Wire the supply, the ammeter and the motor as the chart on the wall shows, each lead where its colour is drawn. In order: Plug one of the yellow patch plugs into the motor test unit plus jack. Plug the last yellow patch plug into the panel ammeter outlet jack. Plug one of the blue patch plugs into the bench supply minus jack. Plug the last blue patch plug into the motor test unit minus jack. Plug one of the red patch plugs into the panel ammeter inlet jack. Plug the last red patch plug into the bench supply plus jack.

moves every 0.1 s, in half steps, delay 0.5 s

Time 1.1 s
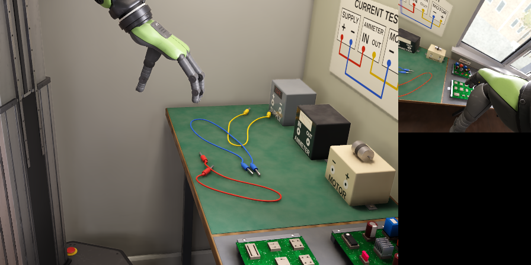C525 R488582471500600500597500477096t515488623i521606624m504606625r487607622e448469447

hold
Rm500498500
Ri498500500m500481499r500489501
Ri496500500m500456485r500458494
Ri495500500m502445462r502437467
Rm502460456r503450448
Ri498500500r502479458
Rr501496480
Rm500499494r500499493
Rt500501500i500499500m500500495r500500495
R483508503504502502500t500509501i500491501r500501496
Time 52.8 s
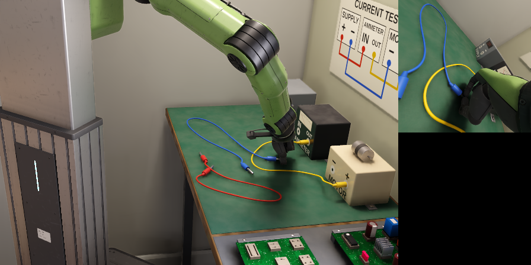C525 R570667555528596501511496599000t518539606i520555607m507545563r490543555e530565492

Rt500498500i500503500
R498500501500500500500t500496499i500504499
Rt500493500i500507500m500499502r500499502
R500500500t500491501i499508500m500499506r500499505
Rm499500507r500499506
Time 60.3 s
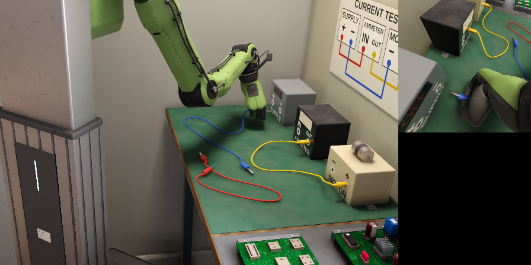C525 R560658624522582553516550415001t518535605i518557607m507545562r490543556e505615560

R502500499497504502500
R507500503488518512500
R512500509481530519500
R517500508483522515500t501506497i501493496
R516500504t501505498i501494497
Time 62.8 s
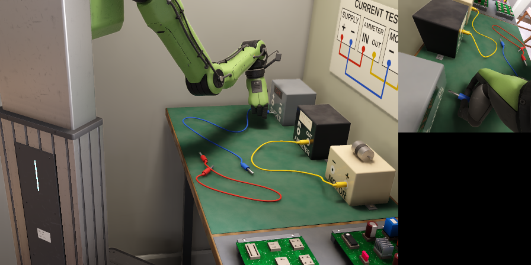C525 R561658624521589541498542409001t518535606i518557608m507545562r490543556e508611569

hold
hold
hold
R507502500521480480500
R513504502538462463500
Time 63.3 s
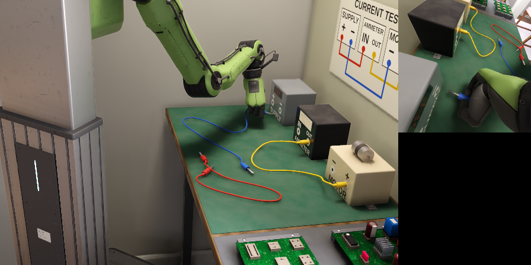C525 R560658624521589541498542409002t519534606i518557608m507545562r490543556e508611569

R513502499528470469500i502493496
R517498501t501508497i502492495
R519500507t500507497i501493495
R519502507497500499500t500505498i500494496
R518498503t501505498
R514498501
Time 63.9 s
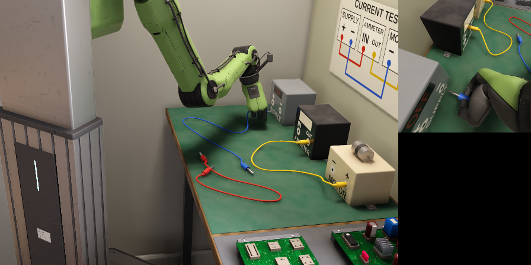C525 R563658625526576560522555420002t519534606i519557608m507545562r490543556e505615556

R509500499
hold
hold
R500498500500500500500
R502498499t501507497i502493496
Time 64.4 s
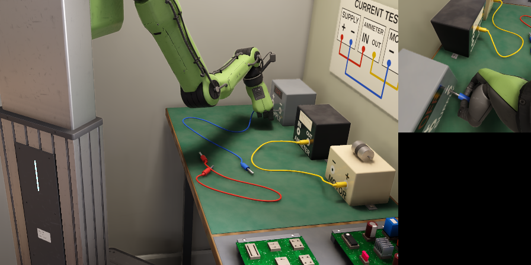C525 R568658626527576559524555420002t519534606i518557607m507545562r490543556e507614558

R511500503497500499500i502492496
R519500505t501509496i502491495
R516498504
R514498503t501510496i501489494
Rt502512494i502487492
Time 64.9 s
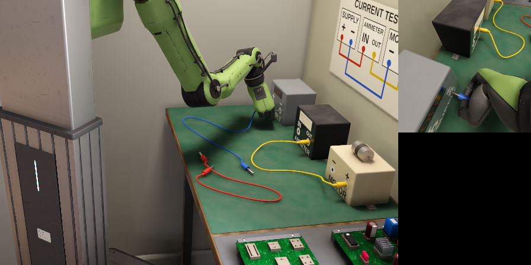C525 R568658626527576559524554419002t519534606i519557607m507545562r490543556e507614558

R507500503t502514493i503485491
R509500504t503516492i504484490
R512498504500500500500t503518491i504482489
R518498506498500501500t503518490i504482488
R523500507
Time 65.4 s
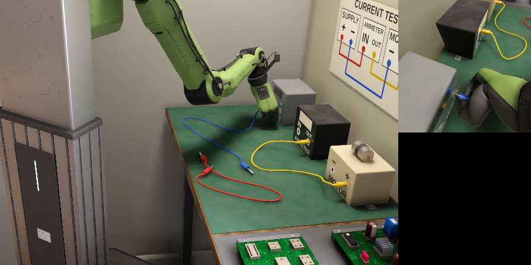C525 R571658626527577558524553419001t518535605i518557607m507545562r490543556e509613560

R529500508499500498500
R529500508
hold
hold
R509500504
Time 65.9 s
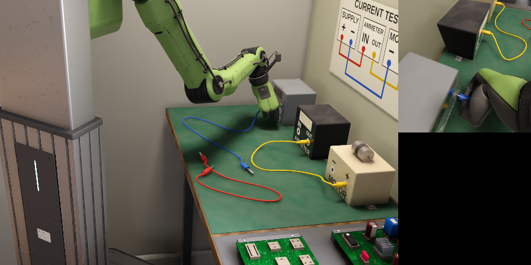C525 R573658626527578557523552418001t517535605i518557608m507545562r490543556e510612561

R502500503502498499500
R497500502
R494500501t502514492i503486491
R497500502t500505498i501495498
R499500503t499499500i500501500
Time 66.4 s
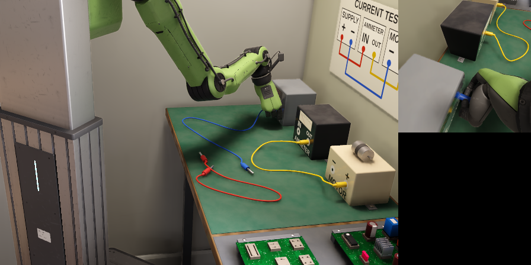C525 R574658627528578557523552418001t517535605i518557608m507545562r490543556e511611562

R501502502t499498500i500502500
R501502502t499496501i499503500
R499502503t499495501i499504500
Rt500492501i499508499m500499505r500498504
Rt500497500i499506500m500498507r500497506
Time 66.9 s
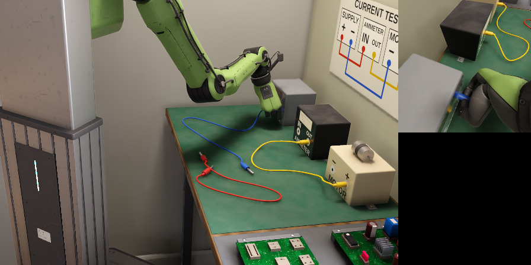C525 R574658627527577557524552418002t518534606i518558608m507545562r490543556e511611561

R499500498i500503500m500499509r500498507
R496492493497496499500r500499506
R487478487495490499500m499500504r500500504
R474464481489478497500m499500502
R459452476485466498500m500500502r500500501
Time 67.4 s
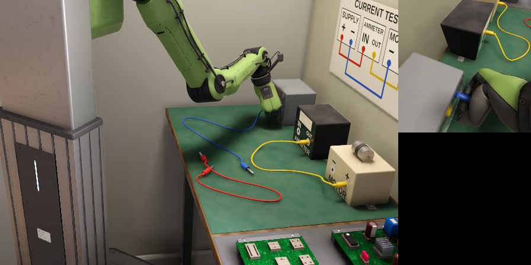C525 R574658627527577558524553418014t517526607i517566608m507544567r490541559e511611561

R446450477478450499500
R436458483473432502500r500500501
R442482489466422506500
R457514491462418511500
R477528493461420512500
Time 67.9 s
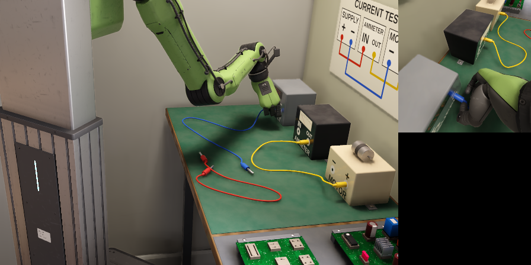C525 R566650622517582555541544420012t517528606i518567608m506543574r490540565e510613556

R491522494463424513500
R501512495465430512500
R507506496470436512500
R508504498476446510500
R508506498480456510500
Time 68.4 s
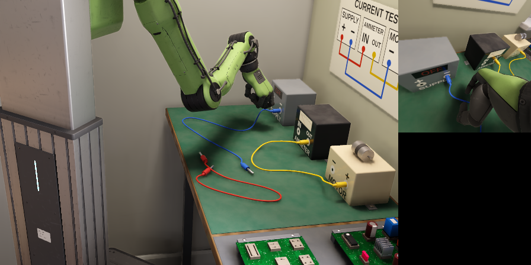C525 R554650618480595524585529455012t517528606i518567608m506543574r490541566e507615553

R506506499486470508500
hold
R500500500498498501500
R499500498
hold
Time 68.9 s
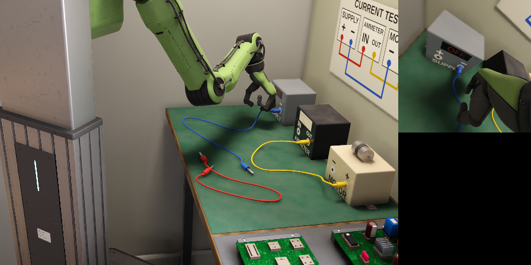C525 R555652615467594487595532494012t517528606i518567608m506543574r490541566e510612559

hold
hold
R502500499
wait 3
R500496500
R500484500e499486498
R500468500e499470498
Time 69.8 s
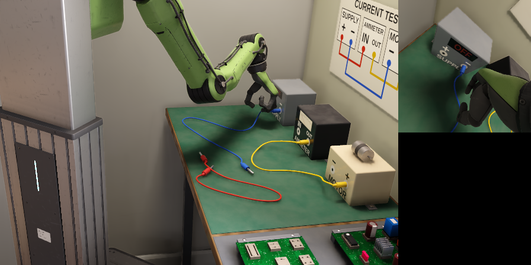C525 R555652615467593485594533496012t517528606i518567608m506543574r490541566e511612560

R500456500e502458499
R499446498e502456499
R499448498e502456499
R500454500e500456500
R500458500e500456500
R500456500e500456500
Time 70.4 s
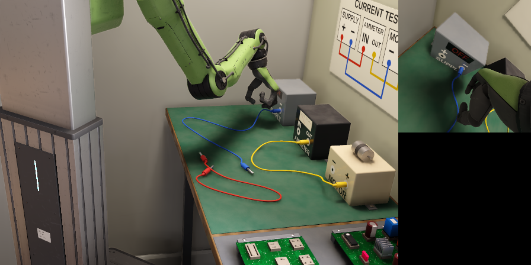C525 R555645615467593485594533496012t517528606i518567608m506543574r490541566e511606560

R500456500e500456500
R500460500e499458498
R500474500e496464498
R499490498
hold
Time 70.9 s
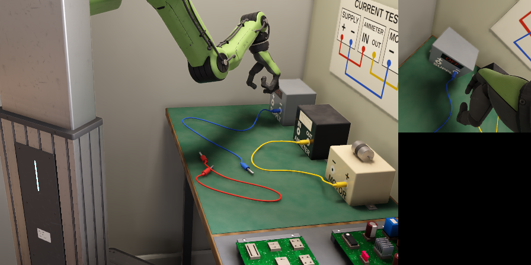C525 R555633615467593485594533496012t517528606i518567608m506543574r490541566e511594560

hold
R501498502
hold
B500500499
B500500490
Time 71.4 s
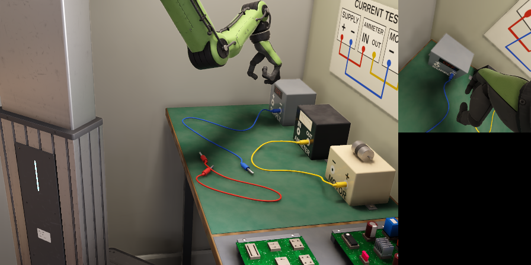C525 R555627615467593485594533496012t517528606i518567608m506543574r490541566e511587560

B500500474
R501500497 B500500455
B500500442
R501500497500500500500 B500500435
B500500434
B500500437
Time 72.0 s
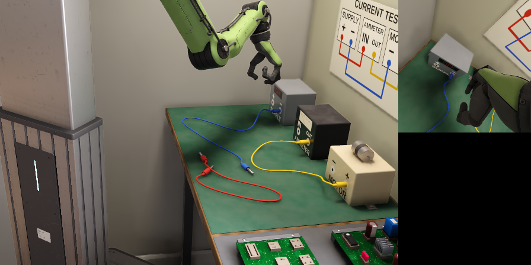C525 R556627613467593485594533495012t517528606i518567608m506543574r490541566e511587557

R498498501 B500500446
B500500459
B500500475
hold
R500500504
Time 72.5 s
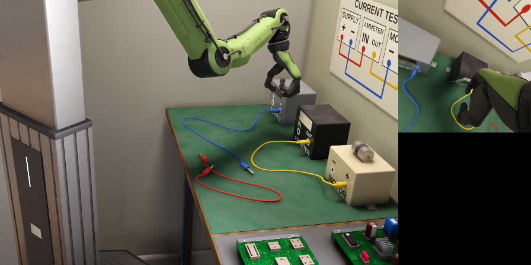C525 R568627578464593494590533472012t517528606i518567608m506543574r490541566e510587537

hold
hold
hold
hold
R494502501496478505500
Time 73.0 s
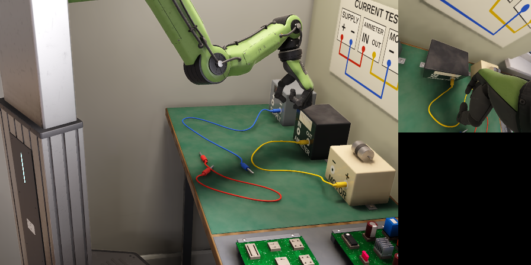C525 R569627566464593497587533464012t517528606i518567608m506543574r490541566e509587530

R487506501491454512500
R479508501487434517500
R477510500485422521500
R473514498483414522500
R470516497482410525500
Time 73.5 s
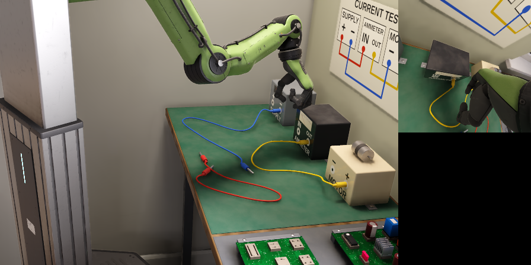C525 R569627567463593496588533466012t517528606i518567608m506543574r490541566e509587530

R467516497483408527500
R466516495483408527500
R465520493484408528500
R462522491486408530500
R460522489486408530500
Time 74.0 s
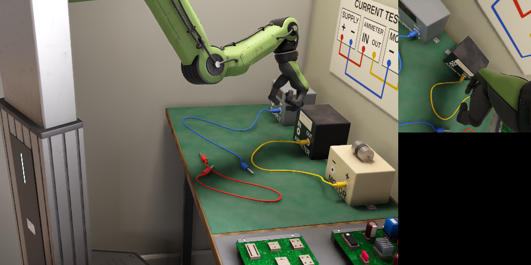C525 R563630564465581454582551528012t517528606i518567608m506543574r490541566e506589532

R462522488488408531500
R463524485488408533500
R463524482488408533500
R462524481490408534500
R464526480491410536500
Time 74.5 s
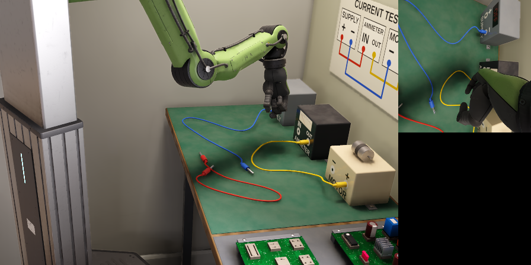C525 R555634561495568427529571565012t517528606i518567608m506543574r490541566e499592534

R464526480492410537500
R467526480494410536500
R469526479497412537500
R472528477497416537500
R476528480499424533500
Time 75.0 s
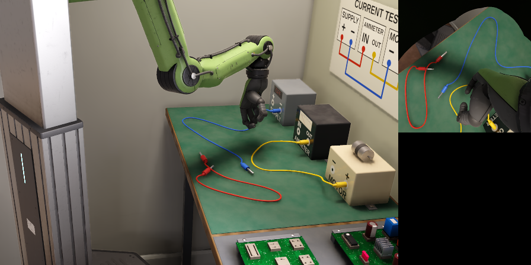C525 R547641557537566435454574549012t517528606i518567608m506543574r490541566e490595532

R482528483499432529500
R487524487500444523500
R492520491502456518500
R494512494502474511500
hold
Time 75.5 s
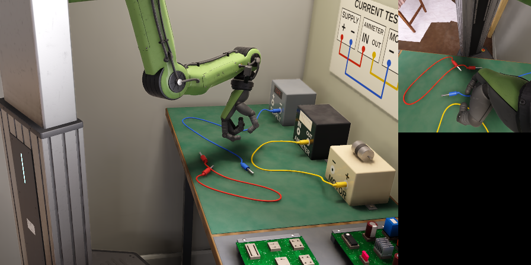C525 R539649553552580469415551490012t517528606i518567608m506543574r490541566e482597527

hold
hold
R511508495494502506500
R520516490488502512500
R524522485486502516500
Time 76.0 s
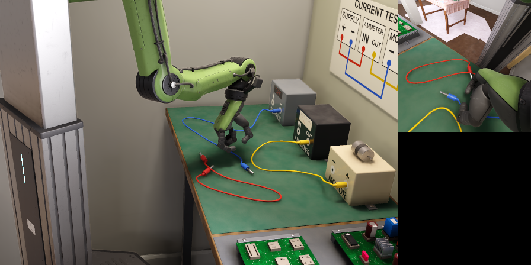C525 R536654551546588490418537457012t517528606i518567608m506543574r490541566e480597524

R522526482484502517500
R515526482485502518500
R507524484486502520500
R500524488490502518500
R498522492492502514500
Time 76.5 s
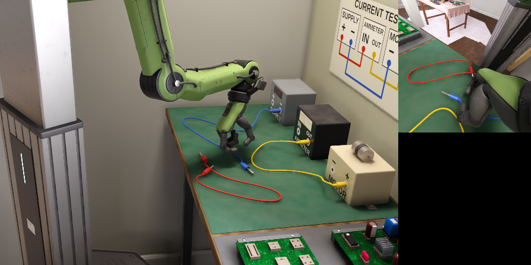C525 R539657549539590483415529455012t517528606i518567608m506543574r490541566e486596527

R495520496496502509500
R495518496499502505500t500504500i500496500
R496516498499500503500t500505500i500495500
R500510500i500495500
R501506502t501502500i501495500
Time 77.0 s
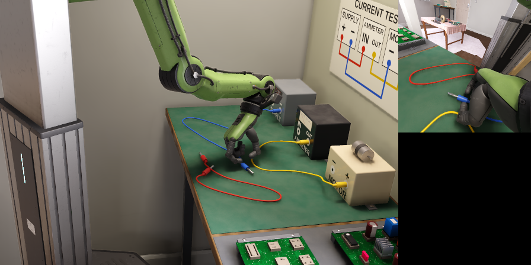C525 R540664545524593473411509455012t517528606i518567608m506543574r490541566e496593535

Ri501495500
R500502500t500501500i500495500
R500502500i500495500
Rt500504498i500496498m500500499r500500499
Rt501510495i502492495m500500497r500500497
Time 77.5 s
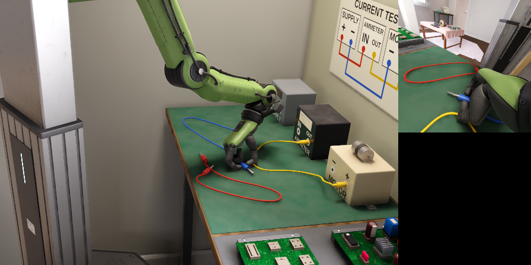C525 R539667544521594472411506455005t517532606i518561608m507543574r490541566e497592537

Rt502515492i503488492
R500492500t502512494i502490494m500500497r500500497
R500484500499500498500t501508497i501492497m500500497r500500497
R500478500499506491500t501506498i501494498m500500497
R502474499498512482500m500500497r500500497
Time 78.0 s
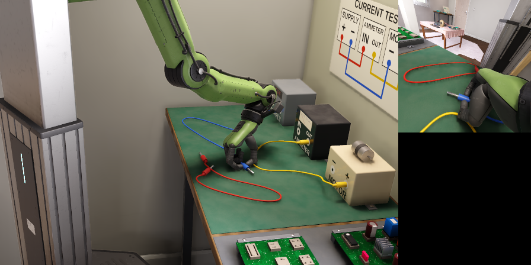C525 R539668544521594472411506455002t517534606i519557607m507543573r490541565e497593536

R502466499500518469500m500500497
R504458500502528457500m500500497r500501497
R505446497502546445500t501507496i502493496m500500497r500501497
R506436494501564436500t501509495i502491495m500500497
R507438493501578436500t501510495i502490494m500501498r500501498
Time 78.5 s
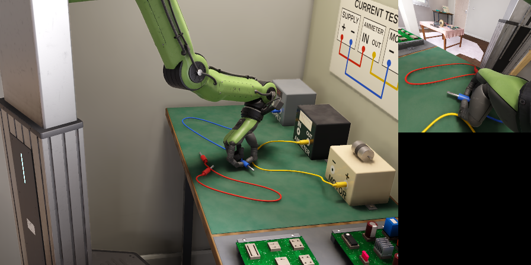C525 R540663544526592470410512459001t518534606i518557608m507543568r490541560e494594534

R510446494501584441500t501512494i501488493
R514454492500588446500t502513493i502487492m500501499r500501499
R515460491502590450500t502515492i500486491
R520468490504590449500
R522474489506590449500
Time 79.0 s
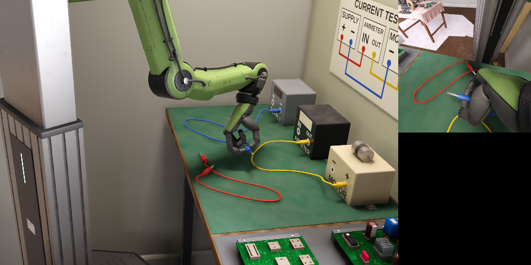C525 R542648542550572451418557501001t518534606i519557608m507544564r490542556e486596523

R525478487506590449500
R528484488509590450500
R531490486511590449500
R533492485514588449500
R533496482515588451500
